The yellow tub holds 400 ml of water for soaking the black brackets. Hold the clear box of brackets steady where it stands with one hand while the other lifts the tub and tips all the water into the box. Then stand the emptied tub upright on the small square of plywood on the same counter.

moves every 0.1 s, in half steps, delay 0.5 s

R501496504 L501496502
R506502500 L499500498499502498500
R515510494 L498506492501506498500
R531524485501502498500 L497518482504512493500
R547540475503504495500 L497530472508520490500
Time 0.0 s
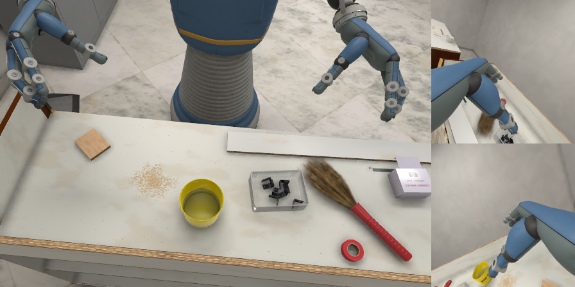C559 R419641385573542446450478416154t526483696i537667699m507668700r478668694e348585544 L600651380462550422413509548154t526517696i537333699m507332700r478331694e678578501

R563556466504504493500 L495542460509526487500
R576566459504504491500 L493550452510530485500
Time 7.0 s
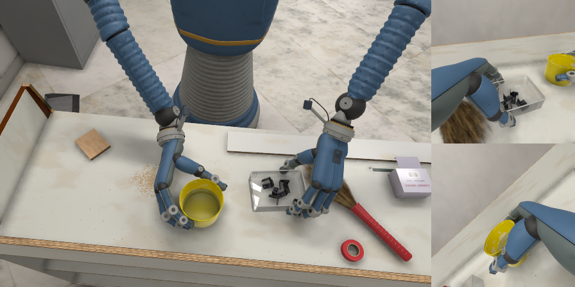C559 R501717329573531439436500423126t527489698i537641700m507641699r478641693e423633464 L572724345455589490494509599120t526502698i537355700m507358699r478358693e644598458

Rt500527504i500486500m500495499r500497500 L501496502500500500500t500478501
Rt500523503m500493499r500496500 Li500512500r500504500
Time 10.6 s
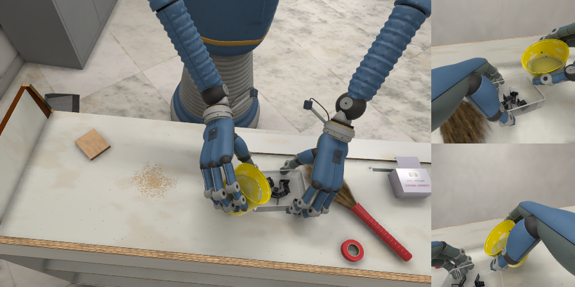C559 R534701334550559436457453423115t526497698i536638700m507637699r478636694e459607463 L572724345455589490494509599115t526499699i537358700m507359699r478360693e644598458

R505492505494498516500e505524497
R505492505496498516500e505526495
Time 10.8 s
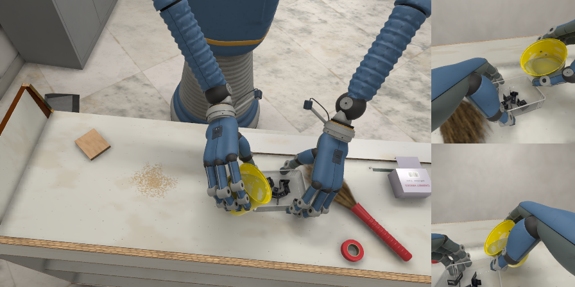C559 R534701334544562435462447424115t526497698i536638700m507637699r478636694e461606463 L572724345455589490494509599115t526499699i537358700m507359699r478360693e644598458

R506492507496498516500e505522497
R505490505494498516500e505524497
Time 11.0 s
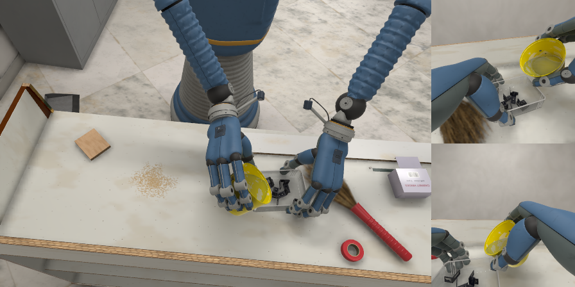C559 R535701334540564434466444425115t526497698i536638700m507637699r478636694e462607463 L572724345455589490494509599115t526499699i537358700m507359699r478360693e644598458

R508492506494496516500e505524497
R508492506494498516500e507530494
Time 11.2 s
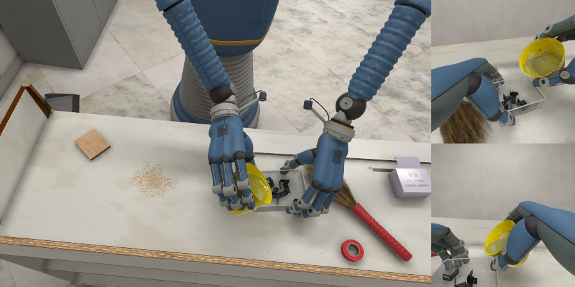C559 R536701334537564433469440426115t526497698i536638700m507637699r478636694e463607464 L572724345455589490494509599115t526499699i537358700m507359699r478360693e644598458

R508494506494498516500e507528496
R508492506494498516500e508524498
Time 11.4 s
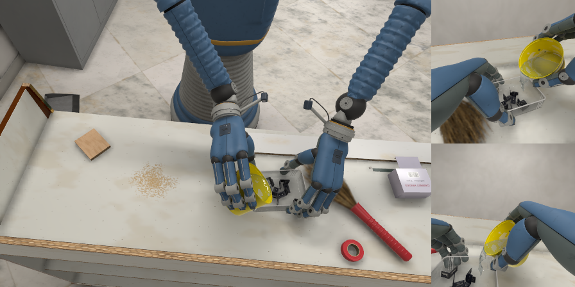C559 R536701335534565432473438426115t526497698i536638700m507637699r478635694e463607463 L572724345455589490494509599115t526499699i537358700m507359699r478360693e644598458

R508490506494496516500e511526495
R508490506494498516500e510524497
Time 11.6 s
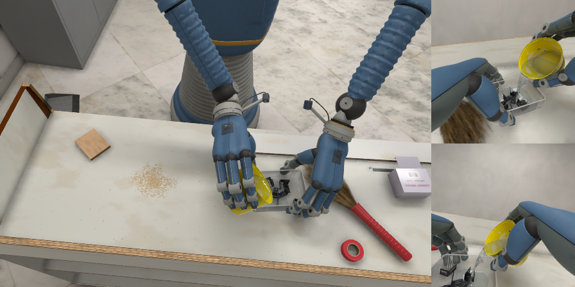C559 R537700335531566431476435427115t526497698i536638700m507637699r478635694e463608463 L572724345455589490494509599115t526499699i537358700m507359699r478360693e644598458

R508492506494498516500e507528496
R508494506494498516500e507530496
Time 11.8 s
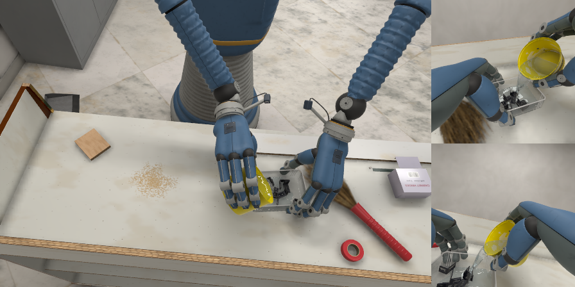C559 R537700335528566430480433428115t526497698i536638700m507637699r478635694e463608463 L572724345455589490494509599115t526499699i537358700m507359699r478360693e644598458

R508494506494498516500e507530496
R508494506494498516500e506526498
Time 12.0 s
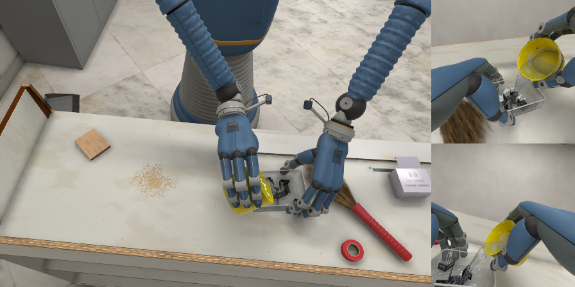C559 R538700335525566429484431430115t526497698i536638700m507637699r478635694e463609463 L572724345455589490494509599115t526499699i537358700m507359699r478360693e644598458

R508492506494498516500e510526497
R508492506494498516500e508526498
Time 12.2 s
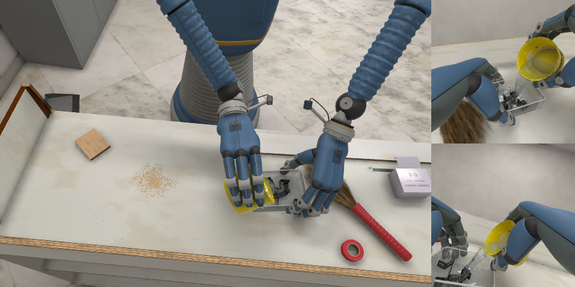C559 R539700335522566428488429431115t526497698i536638700m507637699r478635694e464610463 L572724345455589490494509599115t526499699i537358700m507359699r478360693e644598458

R508492506494498516500e508526498
R508492506494498516500e505530497
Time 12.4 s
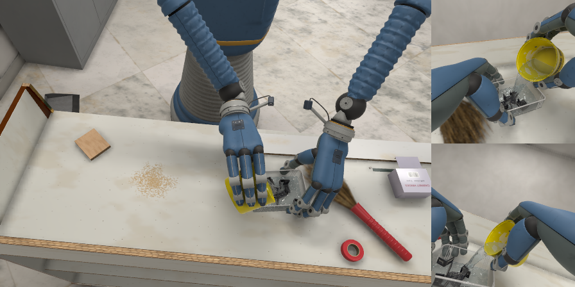C559 R540700335519566427493427432115t526497698i536638700m507637699r478635694e464611463 L572724345455589490494509599115t526499699i537358700m507359699r478360693e644598458

R508492506494496516500e507528496
R510494508494496516500e510528497
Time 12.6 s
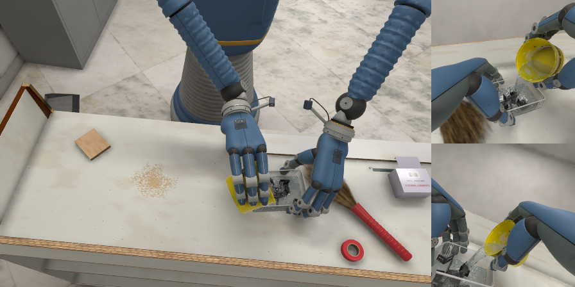C559 R540699336516565426497426433115t526497698i537638700m507637699r478635694e464611463 L572724345455589490494509599115t526499699i537358700m507359699r478360693e644598458

R510494508494496516500e510528497
R513492509492498517500e512530499
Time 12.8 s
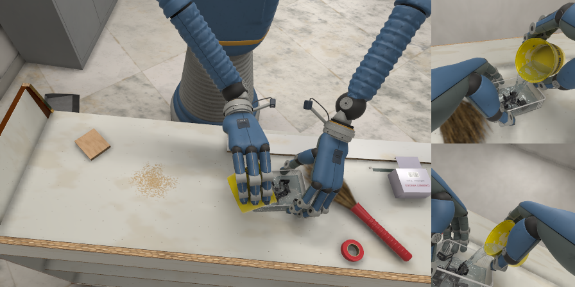C559 R541699336513565425501424435115t526497698i537638700m507637699r478635694e464612463 L572724345455589490494509599115t526499699i537358700m507359699r478360693e644598458

R510492508493498519500e512532497
R515490508491498521500e514532498
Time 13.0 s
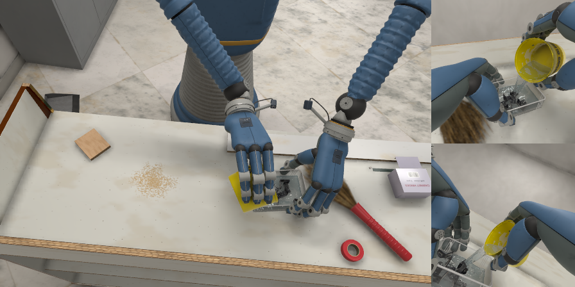C559 R542699336510564424505423436115t526497698i537638700m507637699r478635694e464613463 L572724345455589490494509599115t526499699i537358700m507359699r478360693e644598458

R515492510490496523500e510536497
R518492512488496526500e510540497
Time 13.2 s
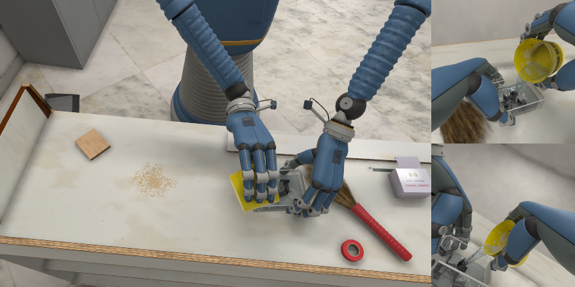C559 R543698336507563423510422438115t526497698i537638700m507637699r478636694e464614463 L572724345455589490494509599115t526499699i537358700m507359699r478360693e644598458

R518494512487496528500e515536500
R519492509487496528500e519534501
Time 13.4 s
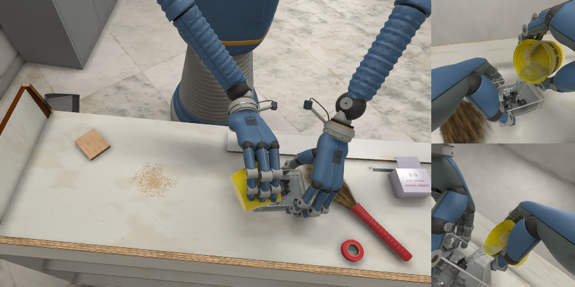C559 R544698337504562421515422439115t526497698i537638700m507637699r478636694e465615463 L572724345455589490494509599115t526499699i537359700m507359699r478360693e643598458

R519492509487496528500e517534502
R515494510490498523500e508538500
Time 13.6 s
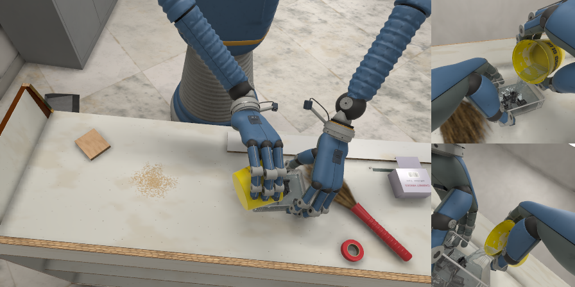C559 R545697337501560420520422441115t526497698i537638700m507637699r478636694e465616463 L572724345455589490494509599115t526499699i537358700m507359699r478360693e643598458

R511494509493498519500e508536498 Lt501476501i500513500m500507500
R504494507494498510500
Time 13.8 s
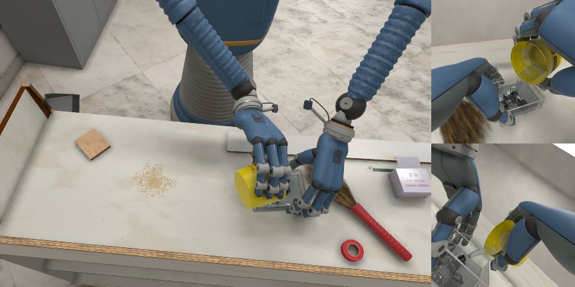C559 R546697338496557418528422445115t526497698i537638700m507637699r478636694e465618462 L572724345455589490494509599115t526499699i537358700m507359699r478360693e643598458

hold
R499498504
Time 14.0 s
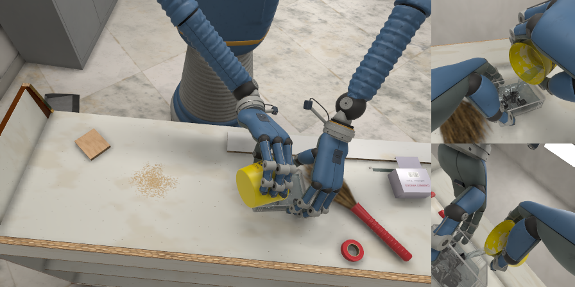C559 R548696338492553416536422448115t526497698i537638700m507637699r478636694e467619463 L572724345455589490494509599115t526499699i537358700m507359699r478360693e643598458

hold
hold
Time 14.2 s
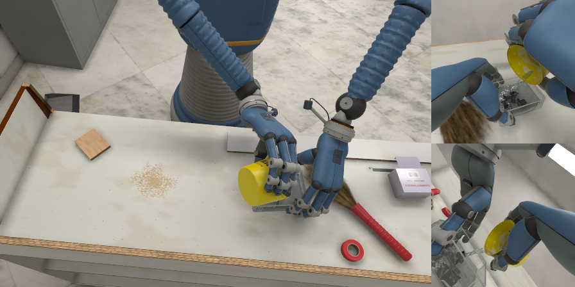C559 R549696339488550414542424450115t527497698i537638700m507637699r478636694e467621463 L572724345455589490494509599115t526499699i537358700m507359699r478360693e643598458

hold
hold
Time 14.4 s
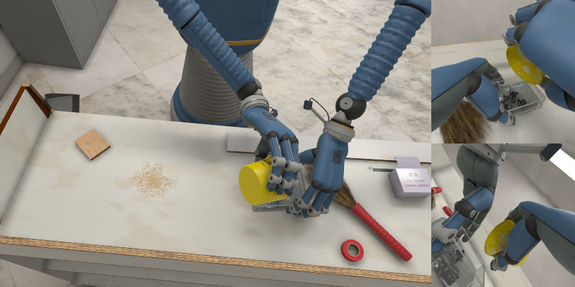C559 R550696339487548413545425452115t527497698i537638700m507637699r478636694e467622462 L572724345455589490494509599115t526499699i537359700m507359700r478360693e643598458

hold
hold
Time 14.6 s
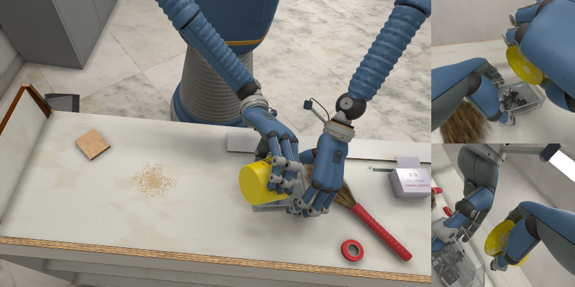C559 R550696339488548413545424452115t527497698i537638700m507637699r478636694e467622462 L572724345455589490495509599115t526499699i537359700m507359700r478360693e643598458

hold
hold
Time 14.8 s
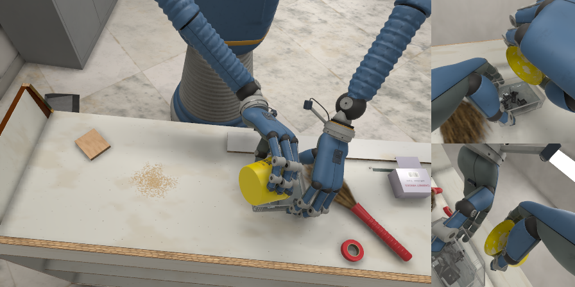C559 R550696339488548413545424452115t527497698i537638700m507637699r478636694e467622462 L572724345455589490495509599115t526499699i537359700m507359700r478360693e643598458

hold
hold
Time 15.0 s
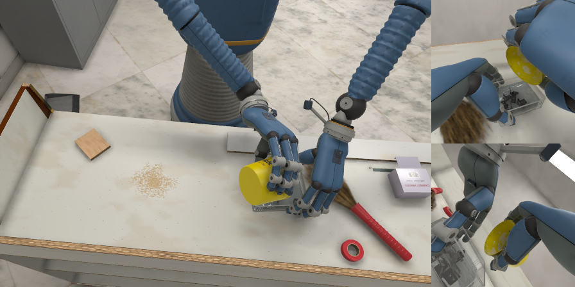C559 R550696339488548413544424452115t527497698i537638700m507637699r478636694e467622462 L572724345455589490495509599115t526499699i537359700m507359700r478360693e643598458

hold
hold
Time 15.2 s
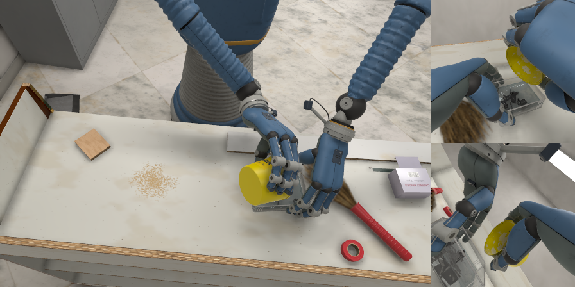C559 R550696339488548413544424452115t527497698i537638700m507637699r478636694e467622462 L572724345455589490495509599115t526499699i537359700m507359700r478360693e643598458

hold
R494496502502500493500
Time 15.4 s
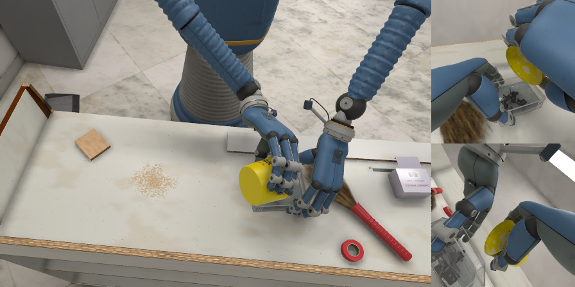C559 R550696339488548413544424452115t527497698i537638700m507637699r478636694e467622462 L572724345455589490495509599115t526499699i537359700m507359700r478360693e643598458

R487496499507500486500
R480496495510500477500
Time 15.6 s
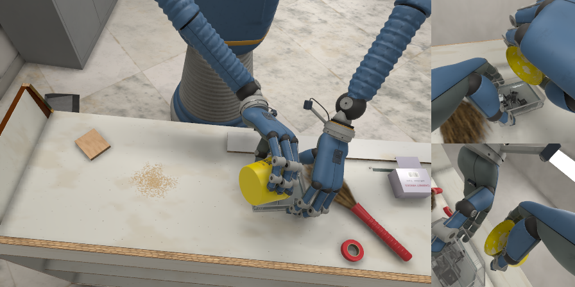C559 R550696339488548413544424452115t527497698i537638700m507637699r478636694e467622462 L572724345455589490495509599115t526499699i537359700m507359700r478360693e643598458

R473498493514500467500
R465498493517502462500
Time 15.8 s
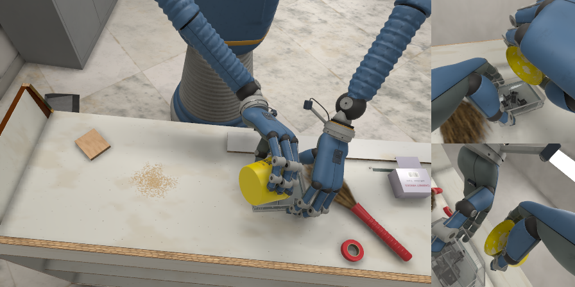C559 R550696339488548413544424452115t527497698i537638700m507637699r478636694e467622462 L572724345455589490495509599115t526499699i537359700m507359700r478360693e643598458

R458496497518502460500t499519503i499485500
R451490503516504458500
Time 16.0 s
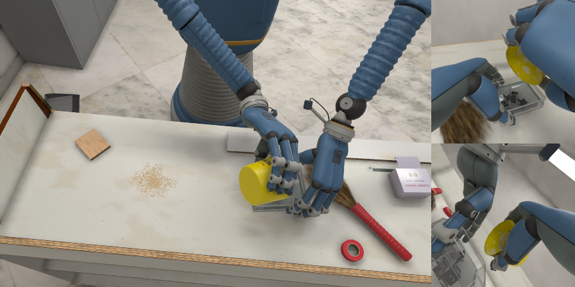C559 R550696339489549413543424452115t527497698i537638700m507637699r478636694e467622462 L572724345455589490495509599115t526499699i537359700m507359700r478360693e643598458

R445484513516508458500e435516497 Le494516491
R437480519514510459500
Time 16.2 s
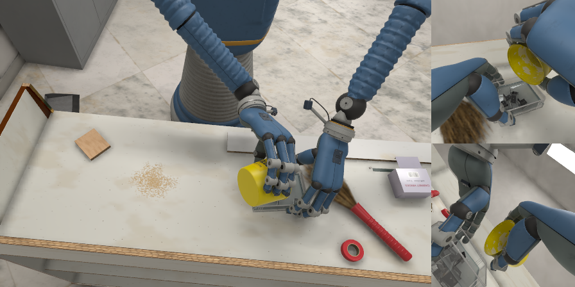C559 R548696338492552415537422449115t527497698i537638700m507637699r478636694e464622462 L572724345455589490495509599115t526499699i537359700m507359700r478360693e643598458

R426478524514514461500
R412478528512516461500
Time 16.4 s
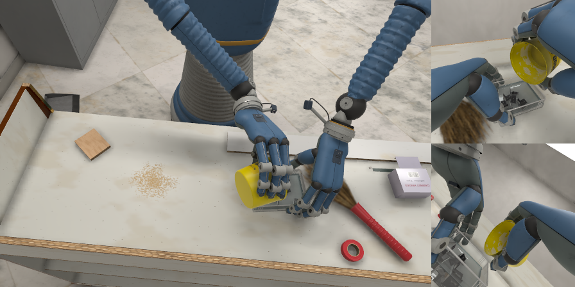C559 R546697338498558418527422444115t526497698i537638700m507637699r478636694e460623461 L572724345455589490495509599115t526499699i537359700m507359700r478360693e643598458

R405478532512518461500
R393482535510520462500e408510512
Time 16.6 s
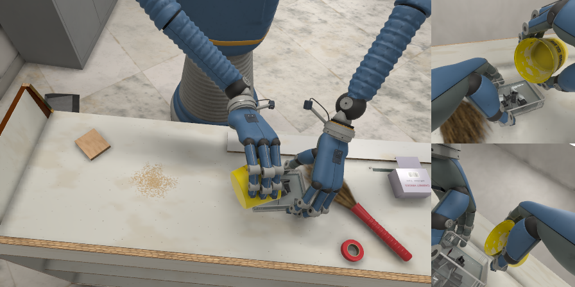C559 R542697338505561421516422440116t526496699i536638700m507637700r478636694e454622461 L572724345455589490495509599115t526499699i537359700m507359700r478360693e644598458

R386486539510522462500e407518515
R380492541508522462500e406522519
